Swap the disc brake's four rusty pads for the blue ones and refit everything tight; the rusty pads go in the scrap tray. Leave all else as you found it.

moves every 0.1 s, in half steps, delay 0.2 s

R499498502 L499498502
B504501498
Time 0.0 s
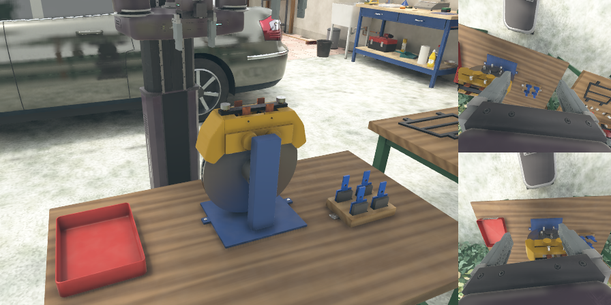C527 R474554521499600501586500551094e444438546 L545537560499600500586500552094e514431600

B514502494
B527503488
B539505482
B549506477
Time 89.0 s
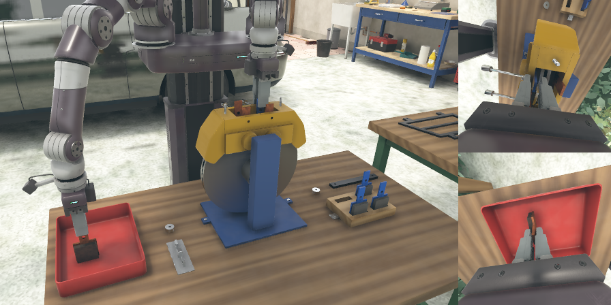C527 R410649428500600500461500592022e420531462 L520586489500600499539499408024e524468526

R501478503 L500478504
R501458503 L501462503
R501444503 L503456504
R503436504 L506456506
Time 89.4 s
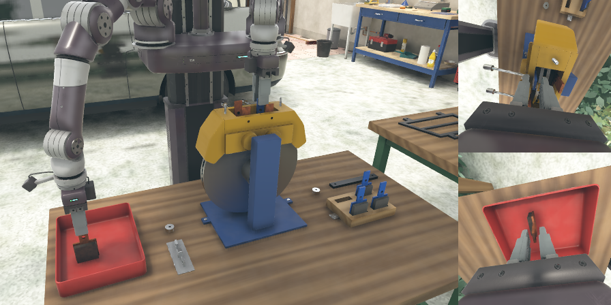C527 R410645428500600500461500592022e420526462 L520582489500600499539499408024e525466529

R509434508 L520468505
R519432511 L538484505
R542428519 L566494509
R564424529501500498500 L592498512
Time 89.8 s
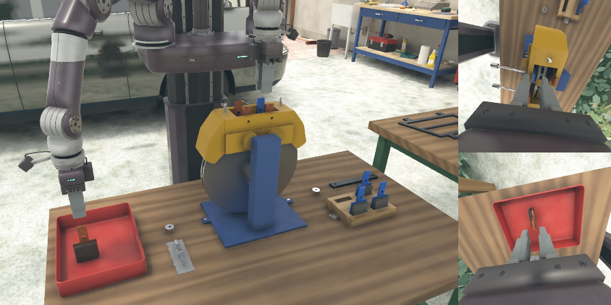C527 R412631429500600499461501592022e421513464 L524575490500600499539499408024e527462533

R579424535 L609504515
R584426538 L613512515
R585430541 L611524514
R583430540 L608538512
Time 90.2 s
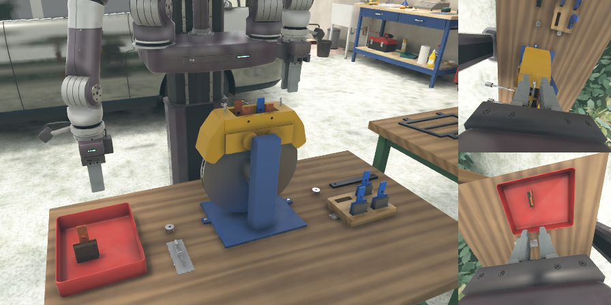C527 R427615435500600499461501592022e431496469 L545576492499600499539500408024e537463533

R586430539 L603550512
R584428538 L599558512
R586428539 L594566512
R585430541 L590570511
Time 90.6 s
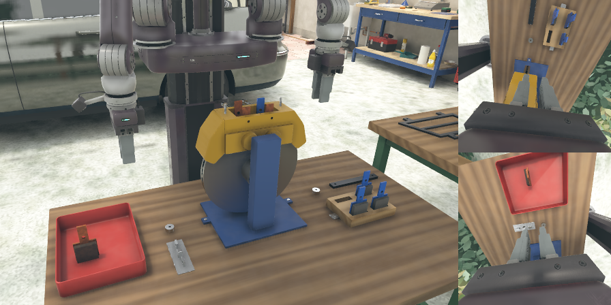C527 R444600442499600499461501592022e443481477 L567586493499600500539500408024e551470528

R585430541 L587574512
R586432539 L585576511
R589436541502502497500 L585576511
R591442542 L584576510
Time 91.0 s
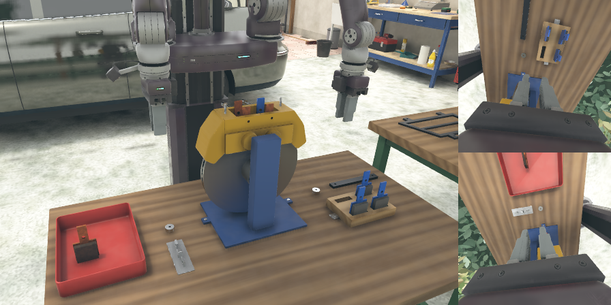C527 R462586450499600499461501592022e452470489 L586602495499600500539500408024e565484523

R595450544 L582578509
R597456543 L576578508
R601466545 L555576508
R602474548 L532572504
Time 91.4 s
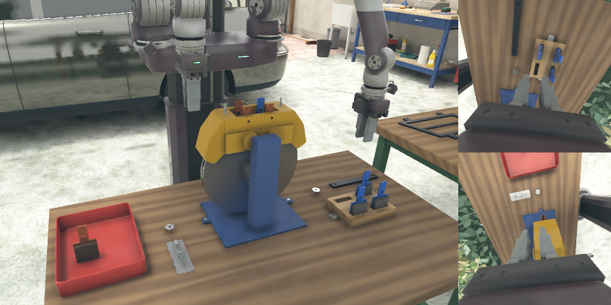C527 R482575459500600499461501592022e460464499 L603618497498600500539500408024e579501522

R603484549 L513564501
R604492547 L502554501
R604496547 L497540501
R603498546 L498530499
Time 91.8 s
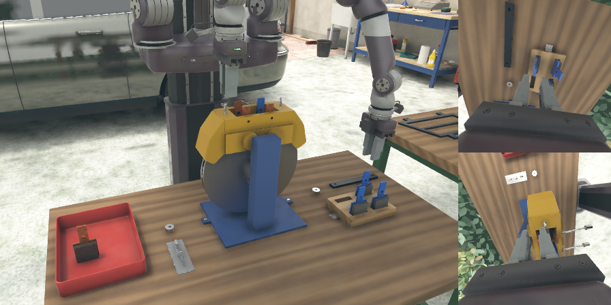C527 R507571470499600499461501592022e470464504 L607634497499600500539500408024e583514521

R589500541 L498516499
R571502533 L497504501501500498500
R543510522
R519520511
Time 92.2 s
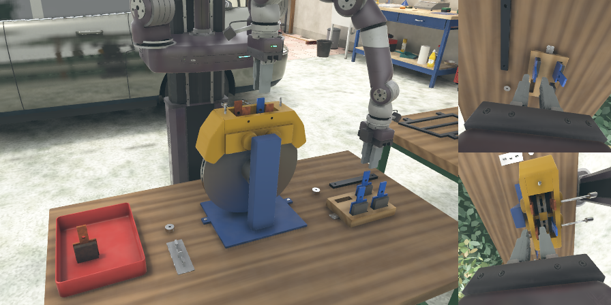C527 R523571476499600499461501592022e480467507 L608637497500600500539500408024e583518520

R505526503
R501524503501500498500
R499514502
hold
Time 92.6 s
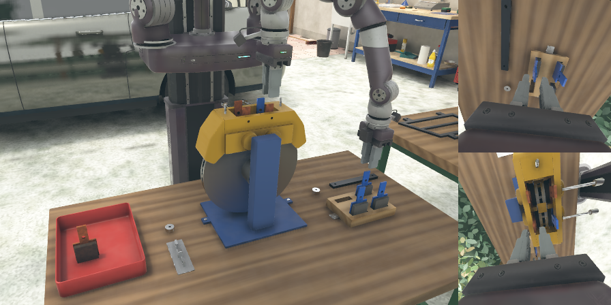C527 R526577478500600500461500592022e483471506 L607637497500600500539500408024e583518520

hold
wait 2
R497500501
hold
hold
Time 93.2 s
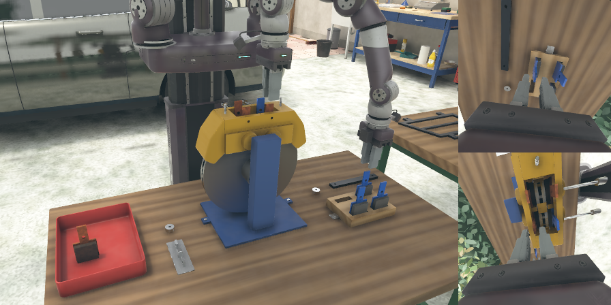C527 R526577478500600500461500592022e483471506 L607637497500600500539500408024e583518520

hold
hold
L497496501
R493498501 L496496500
L494496499
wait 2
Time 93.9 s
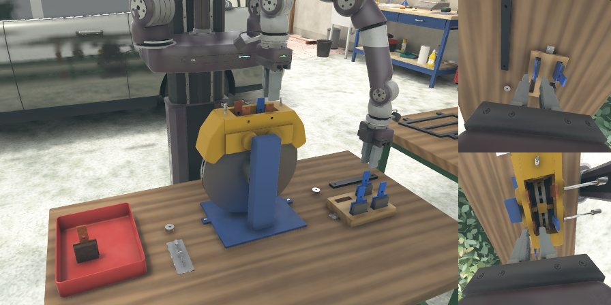C527 R525577478500600500461500592022e483471506 L607637497500600500539500408024e583517520

hold
R497516501 L498510499
R496534500 L497524496
R497540498 L497532496
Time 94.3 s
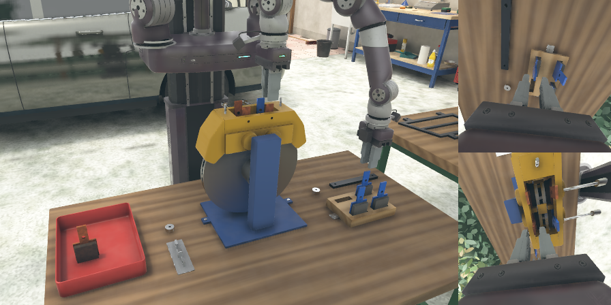C527 R525579478500600500461500592022e484471505 L607637497500600500539500408024e583518519

R498534499 L497534498
R497520501 L497530501
L496522503
L497510501
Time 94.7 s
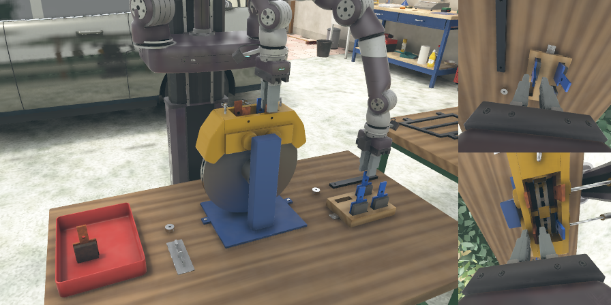C527 R525586477500600500461500592022e486476503 L607645496500600500539500408024e583525519

L497502501
hold
hold
R499498502500500500478 L497498501500500500476
hold
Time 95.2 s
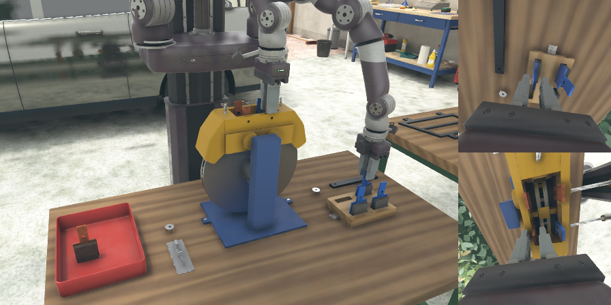C527 R525586477500600500461500592022e486475503 L607647496500600500539500408024e583527519

hold
hold
hold
hold
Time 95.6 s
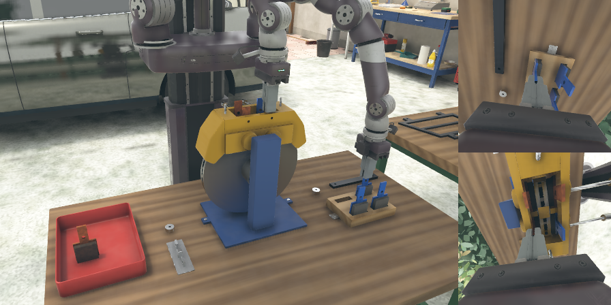C527 R525586477500600500461500592005e486476503 L607647496500600500539500408005e583527519

R497496501 L499494502
R497478501 L499478502
R497456501 L497460501498498499500
R495438502 L497448501498494499500
R495432502 L496440500500488500500
R496426503 L491428500500476500500
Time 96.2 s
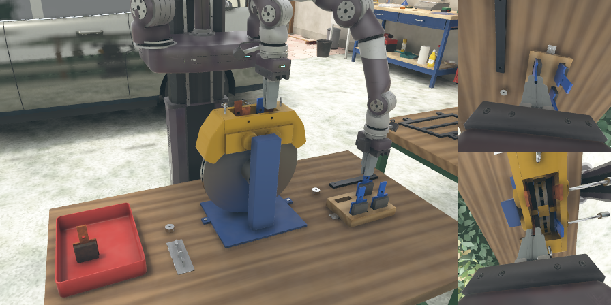C527 R525580477500600500462500592005e483471505 L607642496500600500540500408005e583521519

R497426501 L483420497500462500500
R497430501 L467412493500446500500
R495436502 L453408490500434500500
R489448499 L442406488499426502500
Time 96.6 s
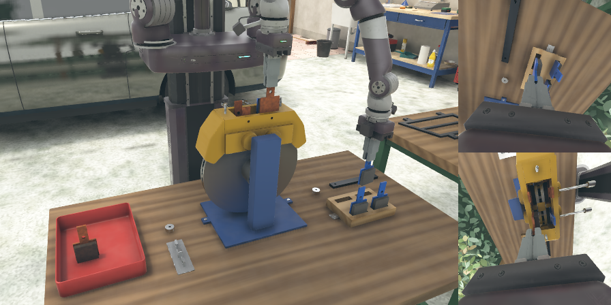C527 R525565477500600500461500592005e478465509 L604627496500600499559499419005e579505520

R478464495 L440406489501422503500
R455480486 L439404486501420503500
R430490477 L439406486499420502500
R407496469 L437406485500420500500
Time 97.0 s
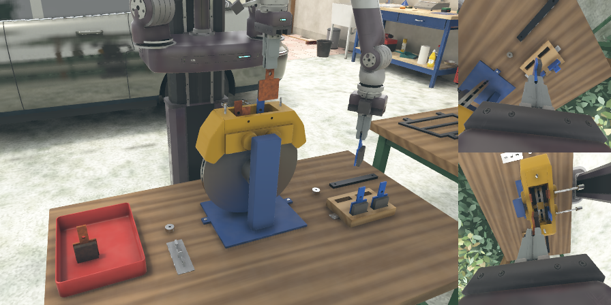C527 R522556476500600500461500592005e472461511 L593607493501600500592499462005e568488521

R393498466 L437404485500420500500
R390500464 L437404485499422502500
R390502464 L438406488499422502500
R391510462 L436408487499420502500
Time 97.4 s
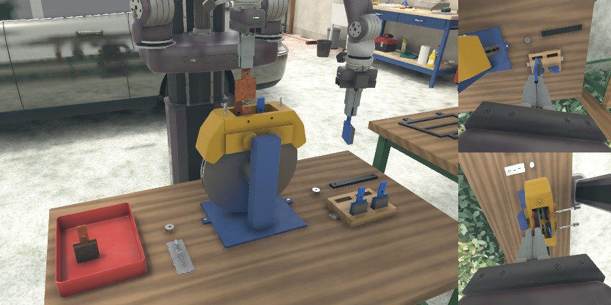C527 R503555469501600500461500592005e462457511 L581588490501600500598499519005e556473527

R392518463 L434412486499418502500
R394526464 L429416483499418502500
R396532465 L425422483499418502500
R398540466 L417430481499416502500
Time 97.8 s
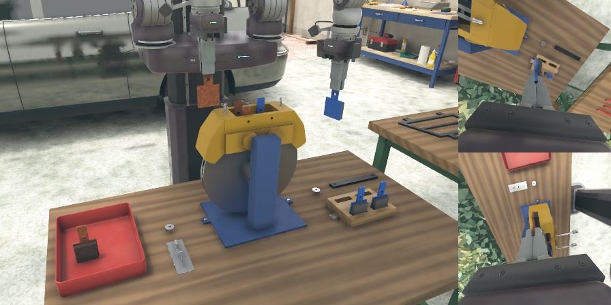C527 R480558461501600500462500592005e453457508 L567569487501600500571499571005e544462534

R401546468 L409442479499416502500
R405552470498500503500 L400462478499422502500
R406556468 L398478477499426502500
R407558469 L402488479501432503500
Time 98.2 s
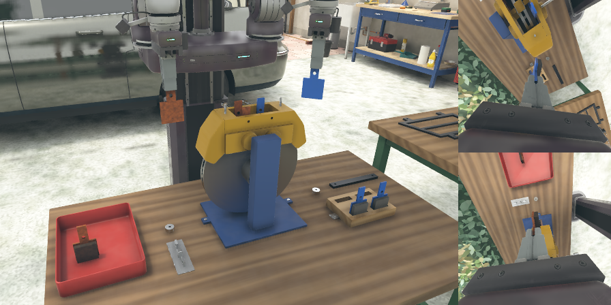C527 R459568454501600500462500592005e447461500 L549556483501600500518500598005e535458538

R409560470499498502500 L409496479501440503500
R409560470 L429502483499456502500
R409560470 L450506491499470502500
R409558470 L474516497499482502500
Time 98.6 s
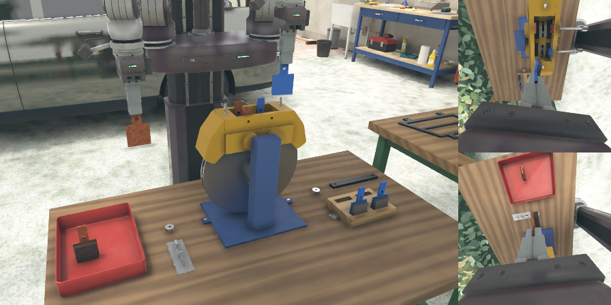C527 R440581447501600500461500592005e439469488 L529555479500600501471499596005e529458536

R409558470 L491524500500492500500
R411558471 L499526502
R415562471 L501524503
R429562476 L501514503
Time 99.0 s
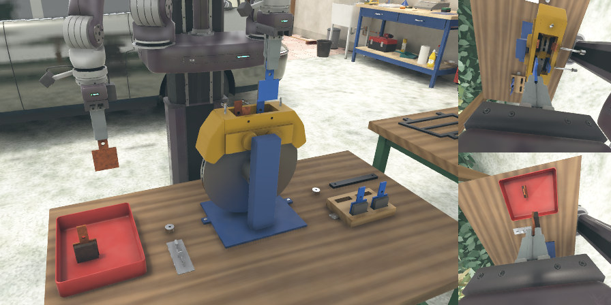C527 R421594440501600500461500592005e427480478 L524559477500600501461499592005e527460533

R445564483
R470564492
R489562499
R499554502
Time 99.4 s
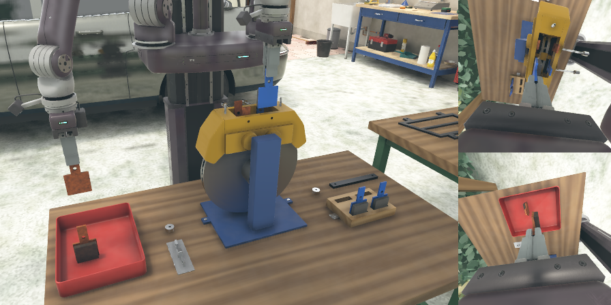C527 R406610435501600500461500592005e419493472 L524562477500600501461499592005e527461532

R502540501
R501520503
R501504503
L502496505
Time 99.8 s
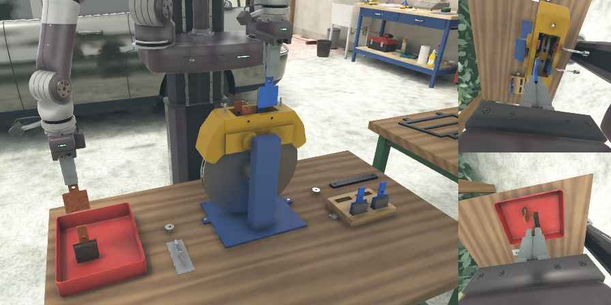C527 R406619435501600500461500592005e418501469 L524562477500600501461499592005e527461532

hold
hold
hold
hold
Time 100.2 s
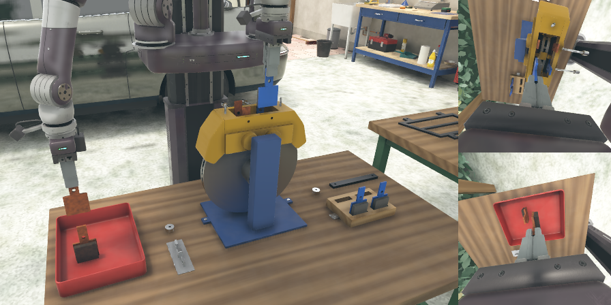C527 R406619435500600500461500592005e418501469 L524562478500600501461499592005e527461532

hold
hold
R504496505 L504498505
hold
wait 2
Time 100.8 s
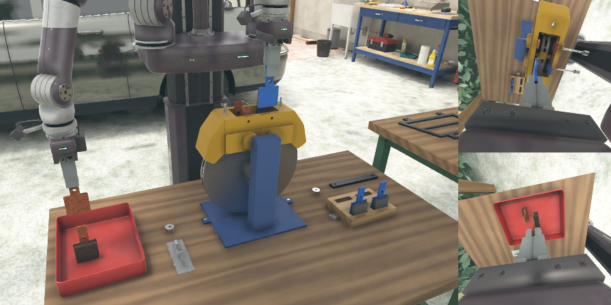C527 R407619435500600500461500592005e418501469 L525562478500600501461499592005e527461532

R499514502 L499502506497500496500
R497534501 L495508509497500494500
R496554503 L493516508498500492500
R497562501 L495520504499500493500
